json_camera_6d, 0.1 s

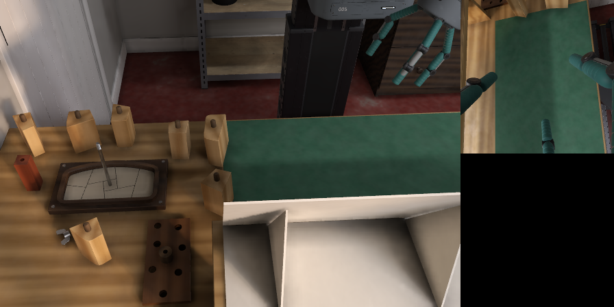R 346 -169 972, -46 74 49, -60 -67 45, 128. Base. Camera 1718, -1 -69 -73
{"arm": {"position": [0.346, -0.169, 0.972], "rotation": [-0.654, 0.082, -0.752, -0.597, -0.666, 0.446], "gripper": 0.128}, "base": [0.000, 0.000, 0.000]}

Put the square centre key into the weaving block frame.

{"arm": {"position": [0.317, -0.165, 0.973], "rotation": [-0.757, 0.073, -0.649, -0.536, -0.638, 0.553], "gripper": 0.128}, "base": [0.000, 0.000, 0.000]}
